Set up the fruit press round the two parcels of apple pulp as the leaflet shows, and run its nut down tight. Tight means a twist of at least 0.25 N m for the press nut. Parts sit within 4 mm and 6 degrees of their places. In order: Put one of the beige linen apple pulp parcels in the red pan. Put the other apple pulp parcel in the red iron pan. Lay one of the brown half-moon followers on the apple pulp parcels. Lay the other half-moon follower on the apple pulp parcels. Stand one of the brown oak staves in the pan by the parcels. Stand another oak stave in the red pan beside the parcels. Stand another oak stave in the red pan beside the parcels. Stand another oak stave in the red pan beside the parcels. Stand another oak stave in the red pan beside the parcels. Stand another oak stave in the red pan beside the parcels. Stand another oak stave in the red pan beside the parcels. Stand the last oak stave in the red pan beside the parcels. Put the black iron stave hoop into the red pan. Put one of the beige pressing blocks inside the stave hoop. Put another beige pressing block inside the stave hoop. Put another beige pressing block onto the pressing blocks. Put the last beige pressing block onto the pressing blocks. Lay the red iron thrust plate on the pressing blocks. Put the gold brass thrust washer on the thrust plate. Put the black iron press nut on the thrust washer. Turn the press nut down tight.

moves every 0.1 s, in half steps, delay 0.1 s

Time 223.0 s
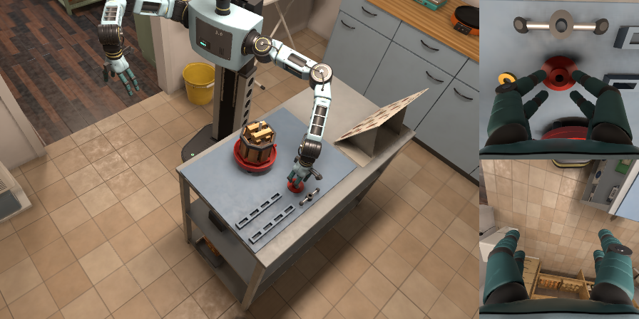C554 R397743510500600500584500445112t519434631i519566631m481566631r481434631e391699586 L586813452500600500426500433036t519526631i519474631m481474631r481526631e597726521

L498538501
hold
L499510503
hold
hold
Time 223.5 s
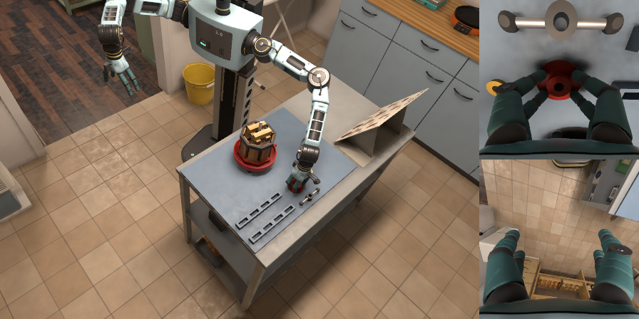C554 R397743510500600500584500445112t519434631i519566631m481566631r481434631e391699586 L586820451500600500426500433036t519526631i519474631m481474631r481526631e595728519

hold
Lm500499500
Lt500495500i500505500m500505500r500495500
hold
Lt500495500i500505500r500495500
Lt500495500i500505500m500505500r500495500
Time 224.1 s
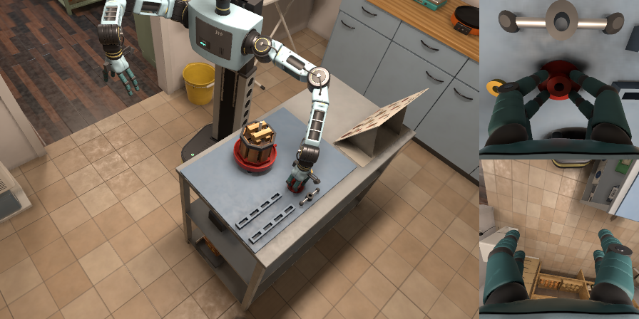C554 R397743510500600500584500445112t519434631i519566631m481566631r481434631e392699586 L586820451500600500426500433028t519522631i519478631m481478631r481522631e595728519

Lt500495500i500505500m500505500r500495500
Lt500495500i500505500m500505500r500495500
Lt500495500i500505500m500505500r500495500
L499500503t500495500i500505500m500500499r500500499
Lt500494500i500499500
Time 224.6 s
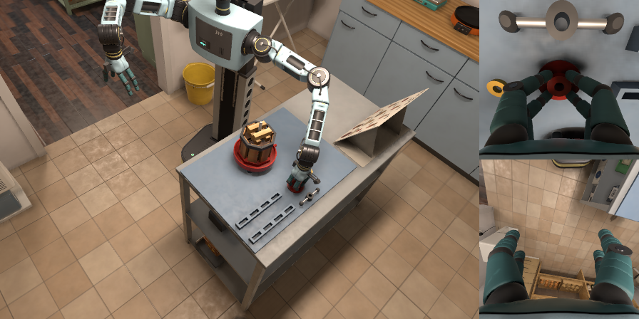C554 R397743510500600500584500445112t519434631i519566631m481566631r481434631e392699586 L586820451500600500426500433017t519516631i519483631m481482632r481518632e595728519

Lt500494500i500499500
Lt500493499
Lt500493499m500499500r500501500
Lt500493499
Lt500493499
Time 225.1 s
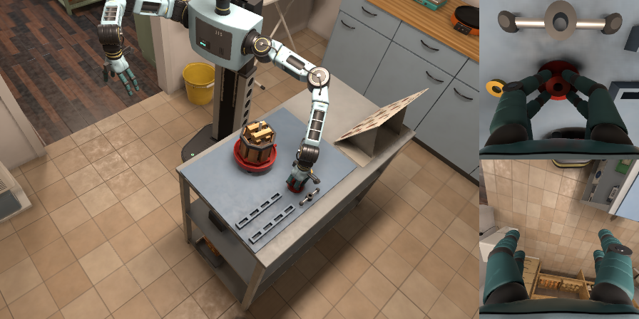C554 R397743510500600500584500445112t519434631i519566631m481566631r481434631e392699586 L586820451500600500426500433013t519511632i519481632m481479631r481519630e595728519

Lt500496498i500506498m500504499r500497499
Lt500492496i500514495m500512496r500489497
Lt499488494i500520492m500519493r500483494
Lt499488494i500519492m500520493r500483494
L499488503
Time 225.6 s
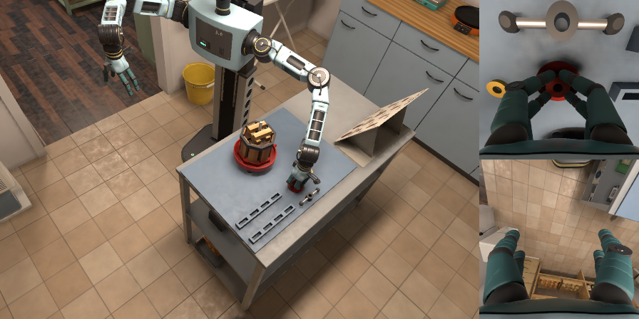C554 R397743510500600500584500445112t519434631i519566631m481566631r481434631e392699586 L586820451500600500426500433002t519506630i519488630m481481630r481516630e595728519

L498468504
L499434503t499494497i500508497m500513496r500490497
L499400503500502500500t499493497i500510496m500515495r500488496
L496370505500506500500i500509496m500514495r500489496
L491356508500508500500t499492496i500511495m500516494r500487494
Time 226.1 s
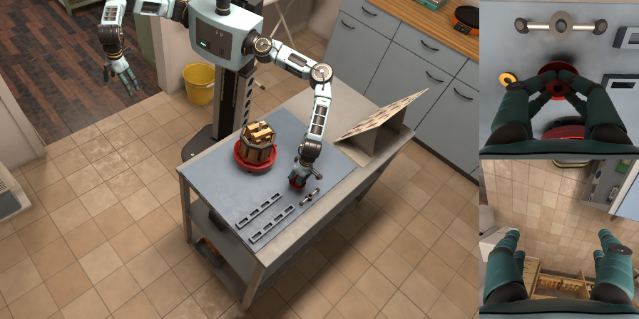C554 R397743510500600500584500445112t519434631i519566631m481566631r481434631e391699586 L586809451500600500425500433001t519506630i519489629m481480631r481516630e597725522

L479356519500508500500t499491495i500513494m500518493r500485493e520476535
L461364532500508500500t499490495i500514494m500519493r500484493e518480536
L440376548500510500500e517488534
L423390562501510502500e515486535
L410402572503510501500
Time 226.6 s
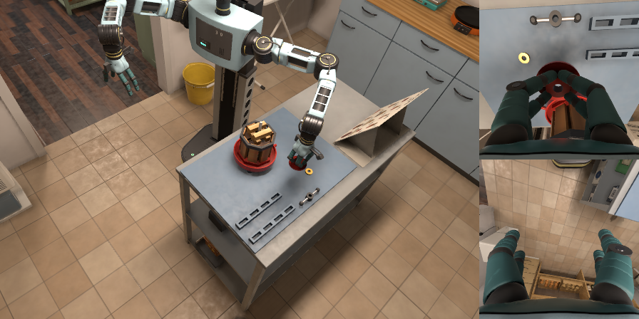C554 R397743510500600500584500445112t519434631i519566631m481566631r481434631e392699586 L579781457501600499421500438000t519506630i519489629m481481631r481516630e601719530

L406410577503510501500
L401414577503510501500
L402416579503510501500
L402416579501510502500
L402414579501510502500
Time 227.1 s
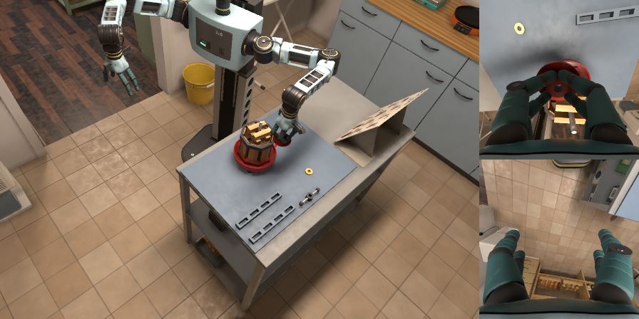C554 R397743510500600500584500445112t519434631i519566631m481566631r481434631e392699586 L559763472501600499417500444000t519506629i519489629m481481631r481516630e603717535

L404426578501510502500
L406448577503508501500
L423486562503506501500
L449520540
L477536520
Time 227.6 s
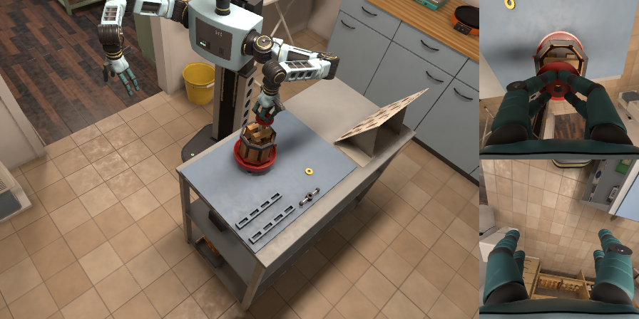C554 R397743510500600500584500445112t519434631i519566631m481566631r481434631e392699586 L541752487501600499414500449000t519506629i519489629m481481631r481516630e601718530

hold
hold
hold
L498498504
hold
hold
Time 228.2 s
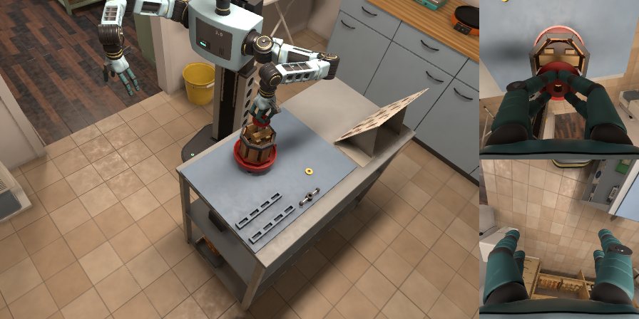C554 R397743510500600500584500445112t519434631i519566631m481566631r481434631e392699586 L539757488500600500414500449000t519506629i519489629m481481631r481516630e601718530

L500500500
L502502499
L502506499
L500508500
L499510503
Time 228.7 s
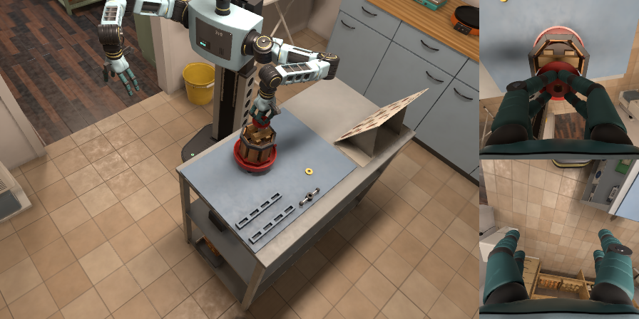C554 R397743510500600500584500445112t519434631i519566631m481566631r481434631e392699586 L540758488500600500414500449000t519506629i519489629m481481631r481516630e601718530

L499510503
L499510503500500500500
L499510503
L500512504
L500512504
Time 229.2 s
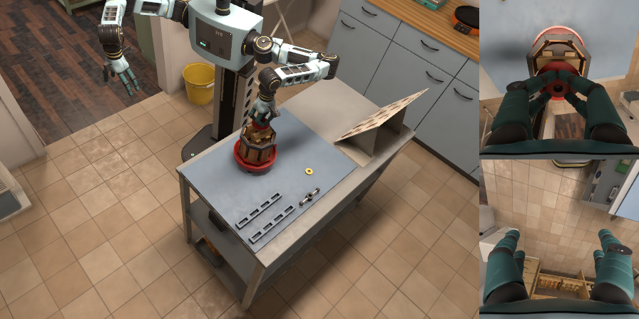C554 R397743510500600500584500445112t519434631i519566631m481566631r481434631e392699586 L539761488500600500414500449000t519506629i519489629m481481631r481516630e602718531

L500510504
L499510503e501508497
L498510504
L498512504
L499512503
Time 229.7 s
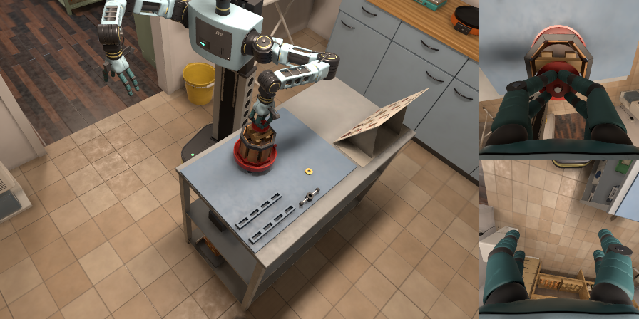C554 R397743510500600500584500445112t519434631i519566631m481566631r481434631e392699586 L539764488500600500414500449000t519506629i519489629m481481631r481516630e602718531

L500510504
L500510504
L500510504
L499512503
L499510503
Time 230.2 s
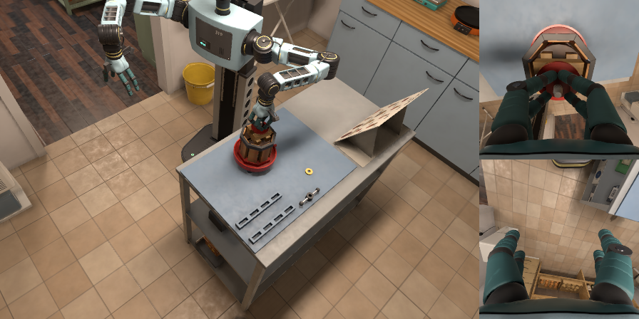C554 R397743510500600500584500445112t519434631i519566631m481566631r481434631e392699586 L539767488500600500414500449000t519506629i519489629m481481631r481516630e602718531

L499506503
hold
hold
hold
hold
hold
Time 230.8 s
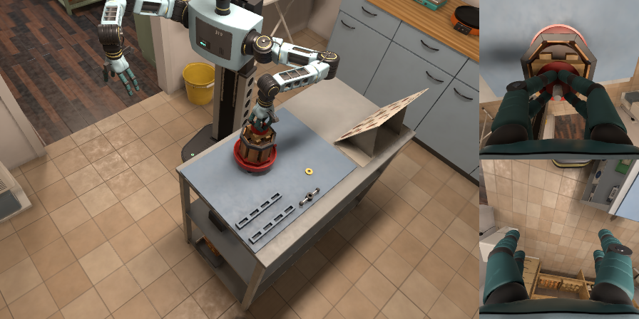C554 R397743510500600500584500445112t519434631i519566631m481566631r481434631e392699586 L539768488500600500414500449000t520506630i519489629m481481631r481516630e602718531

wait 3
L499500503t499492496i500512494m500518493r500485494
Lt499500498i500505497m500511496r500492497
Lt499512501i500493501m500501499r500503500
Lt499518501i500486501m500495500r500509501
Lt499518502i500484502m500494501r500509501
Lt500512501i500486502m500494501r500508501
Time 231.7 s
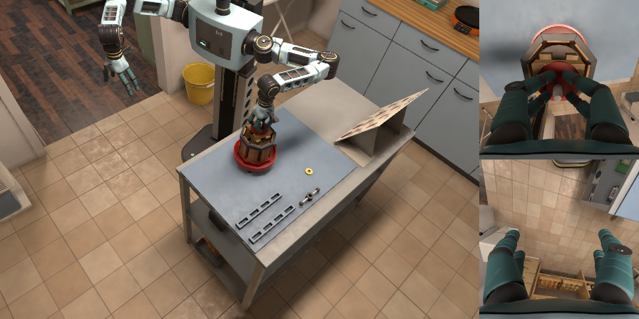C554 R397743510500600500584500445112t519434631i519566631m481566631r481434631e392699586 L539768488500600500414500449014t519515630i519485630m481479630r481519630e602718531

Lt500508501i500494501
Li500499500m500498500r500502500
Li500501500
Lt500499499i500504499m500503499r500497499
L499492503t500493498i500511497m500511497r500489497
L499466503t500487497i500518495m500518495r500482495
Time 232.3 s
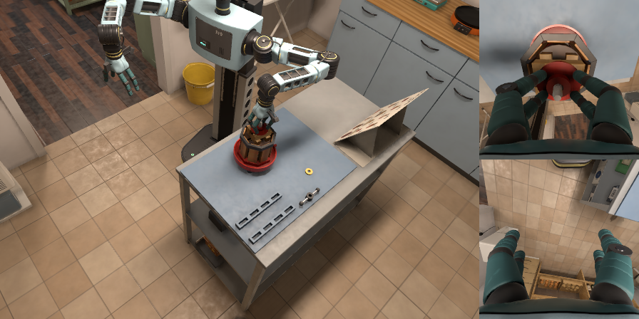C554 R397743510500600500584500445112t519434631i519566631m481566631r481434631e392699585 L539768488500600500414500449037t519528631i519474631m481475631r481526631e602718531

L499436503t500488497i500517495m500517495r500483495
L499416503t500504502i500492502m500493502r500507502
L499418503r500513504
L500444504m500486504
hold
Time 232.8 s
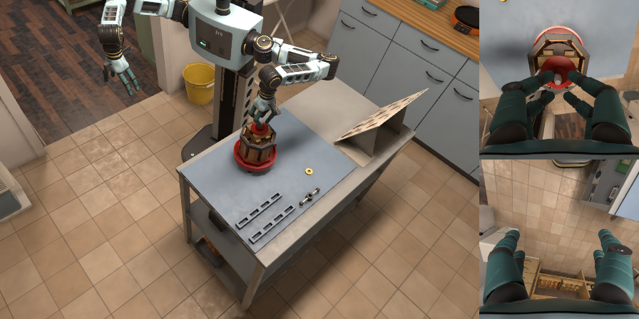C554 R397743510500600500584500445112t519434631i519566631m481566631r481434631e392699586 L539757488500600500414500449024t519522631i519482630m481482630r481518629e601719530

hold
hold
L499498503
Lt500503501i500496501m500496501r500504501
Lt500515503i500485503m500485503r500515503
Lt500529503i500471503m500473503r500525503
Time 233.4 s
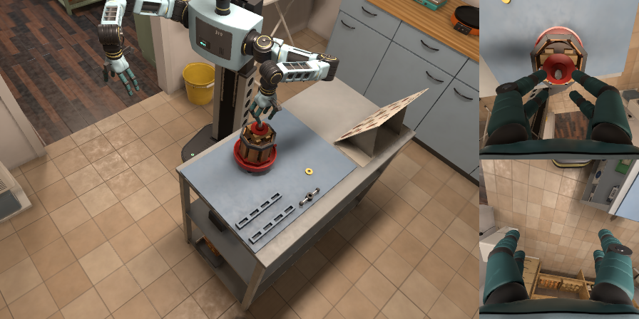C554 R397743510500600500584500445112t519434631i519566631m481566631r481434631e392699586 L539753488500600500414500449037t519527632i519473631m481474632r481526632e601719529

Lt500532499i500468500m500469500r500535499
Lt500527496i500471497m500471497r500526498
Lr500520497
hold
Lt500502500m500495499
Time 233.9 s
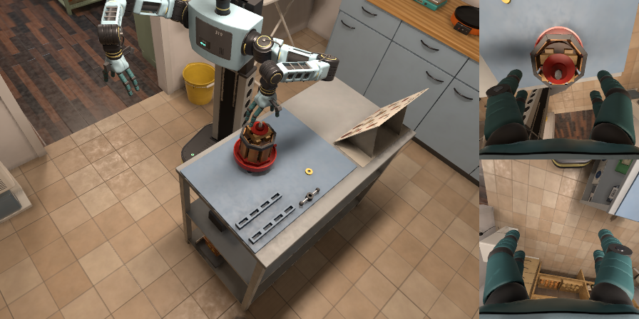C554 R397743510500600500584500445112t519434631i519566631m481566631r481434631e392699586 L539753488500600500414500449112t519565631i519436632m481437632r481563632e601719529

Lt500498500i500502499m500501499r500499499
L511508496t500487500i500512500m500511500r500488500
L531520485t500488500i500512500
L557540470500502500500t500489500i500512500m500511500r500489500
L580556459t500489500i500511500m500510500r500490500
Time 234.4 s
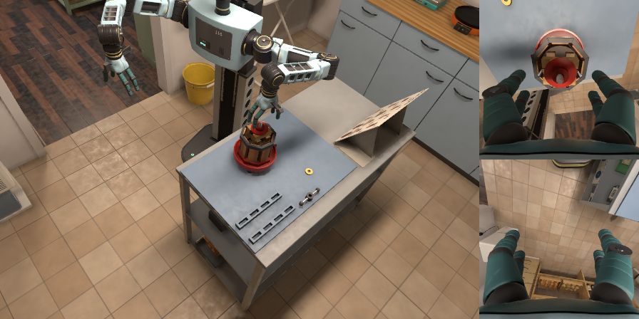C554 R397743510500600500584500445112t519434631i519566631m481566631r481434631e392699586 L542756486500600500414500449094t519555631i519445631m481444632r481556632e601718530

L598570449t500488496i500512497m500511499r500490499e518492543
L606576444498502501500t500489492i500512492m500511495r500489495
L608578443497504499500t500484484i500514486m500511489r500489489
L610582446t500486484i500515483m500517482r500483482
L610584458t500488487i500513486m500514484r500486484
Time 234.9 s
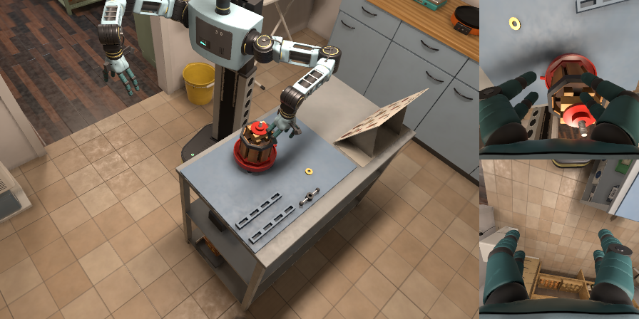C554 R397743510500600500584500445112t519434631i519566631m481566631r481434631e391699586 L562771474499600501413500451055t519534620i519463622m481460625r481540625e605716538

L611588469497502499500t500492492i500509490m500511488r500489488
L610592483497504499500t500498497i500507494m500508492r500492492
L609598498t500497498i500502497m500502497r500498497
L607600510496504498500i500503499m500502498r500498498
L603602519t500499499i500501499e503512505
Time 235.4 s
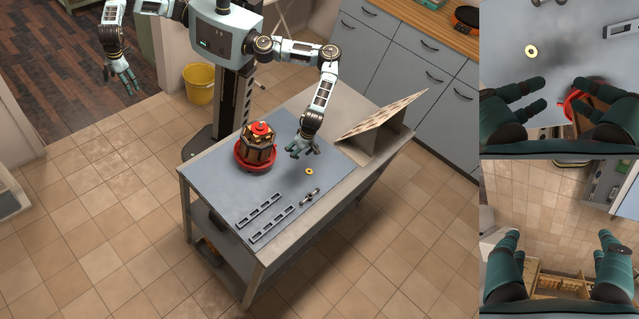C554 R397743510500600500584500445112t519434631i519566631m481566631r481434631e391699586 L586791469499600501412500453033t519525609i519475609m481475610r481525610e605715540

L594606523t500499500
L579612522497502499500t500498499i500503499m500503499r500497499
L556606517499502498500t500499500i500501500m500501499r500499499
L531592510m500501500r500499500
L512562505
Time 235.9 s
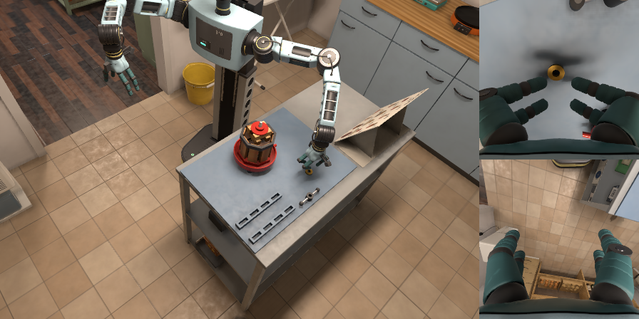C554 R397743510500600500584500445112t519434631i519566631m481566631r481434631e392699586 L603814472499600501411500454028t519522609i519478609m481477609r481524609e605718538

L502532503i500499500
hold
hold
hold
hold
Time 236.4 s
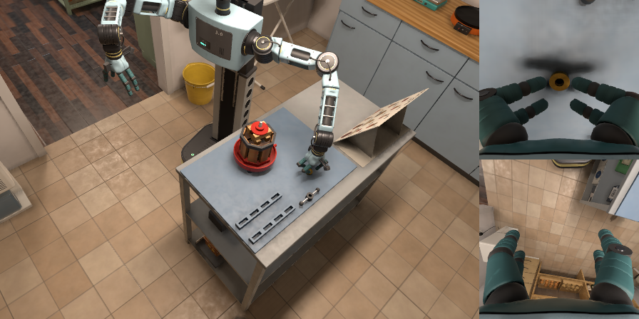C554 R397743510500600500584500445112t519434631i519566631m481566631r481434631e391699586 L604820472500600500411500454030t519523609i519477609m481477609r481524609e604720535

L500516500
L500532500
L498540501
L499536503
L499522503
hold
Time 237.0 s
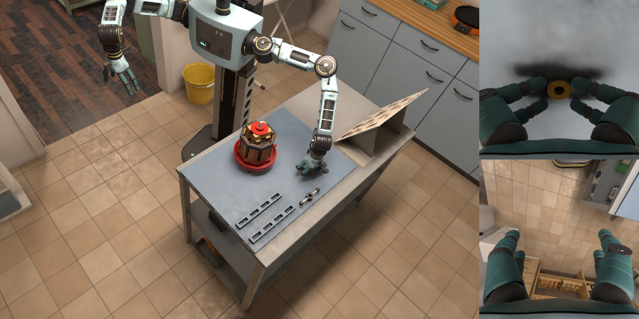C554 R397743510500600500584500445112t519434631i519566631m481566631r481434631e392699586 L604826472500600501411500454030t519523609i519477609m481477609r481524609e602722532

hold
hold
hold
Lt500495500i500505500m500505500r500495500
hold
Lt500495500m500505500r500495500
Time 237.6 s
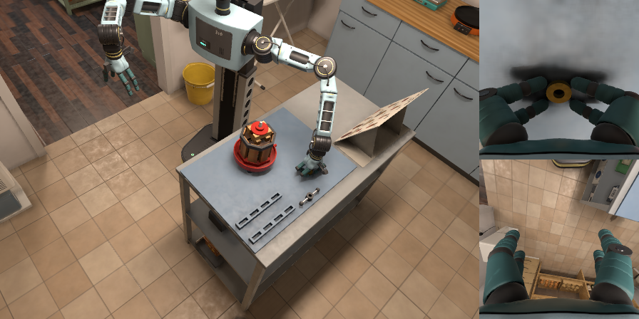C554 R397743510500600500584500445112t519434631i519566631m481566631r481434631e392699586 L604827472500600500411500454025t519520609i519479609m481479609r481522609e602723531

Lt500495500i500505500m500505500r500495500
Lt500495500i500505500m500505500r500495500
Lt500495500m500505500r500495500
Lt500495500i500505500m500505500r500495500
Lt500501500i500505500m500499500r500495500
